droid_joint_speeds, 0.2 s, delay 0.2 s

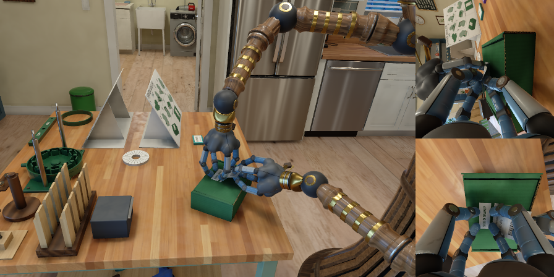R joints 10 97 -129 83 -77 53 128, 706 1 92, 1 0 -100, -48 88 -1, 37, tips 0 -29 178, 29 -1 178, -1 28 178, -29 0 178. L joints 86 35 -130 118 -17 -29 90, 631 23 109, 82 -49 -31, -55 -49 -68, 0, tips 0 4 177, 20 1 176, 2 -16 177, -13 -1 180. Torso joints 393. Base. Camera 655 959 748, 9 -87 -48, -99 -13 5

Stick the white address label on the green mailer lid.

[0.00, 0.00, 0.00, 0.00, 0.00, 0.00, 0.00, 0.77, 0.000, 0.000, 0.000, 0.005, 0.001, 0.001, 0.000, 0.000, 0.000, 0.000, 0.000, 0.000, 0.00, 0.00, 0.00, 0.00, 0.00, 0.00, 0.00, 0.98, 0.000, 0.006, 0.001, 0.009, 0.000, 0.001, -0.003, -0.006, -0.001, -0.007, 0.000, -0.002, 0.000, 0.000, 0.000, 0.00]
